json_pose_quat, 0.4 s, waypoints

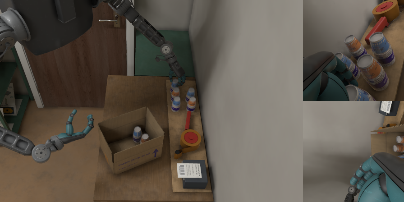R 299 -134 384, -41 79 45, 65 60 -47, 53, tips 15 13 124, 21 81 126, 4 81 125, -12 81 122. L 293 532 92, 0 -4 -100, -100 -3 0, 36, tips 15 -21 124, 21 -70 125, 3 -73 125, -13 -66 122. Base. Camera 1010 -547 1398, -42 50 -76, 74 68 5
{"right": {"position": [0.299, -0.134, 0.384], "rotation": [0.819, -0.384, -0.359, -0.229], "gripper": 0.053, "thumb": [0.015, 0.013, 0.124], "index": [0.021, 0.081, 0.126], "middle": [0.004, 0.081, 0.125], "ring": [-0.012, 0.081, 0.122]}, "left": {"position": [0.293, 0.532, 0.092], "rotation": [0.016, 0.719, -0.695, 0.014], "gripper": 0.036, "thumb": [0.015, -0.021, 0.124], "index": [0.021, -0.070, 0.125], "middle": [0.003, -0.073, 0.125], "ring": [-0.013, -0.066, 0.122]}, "base": [0.000, 0.000, 0.000]}

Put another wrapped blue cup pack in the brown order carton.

{"right": {"rotation": [0.817, -0.386, -0.364, -0.228], "index": [0.021, 0.080, 0.125], "middle": [0.004, 0.080, 0.125], "ring": [-0.012, 0.082, 0.122]}, "left": {"position": [0.294, 0.531, 0.142], "rotation": [0.016, 0.713, -0.701, 0.013], "gripper": 0.021, "thumb": [0.015, -0.029, 0.123], "index": [0.021, -0.064, 0.124], "middle": [0.004, -0.068, 0.124], "ring": [-0.013, -0.064, 0.122]}}
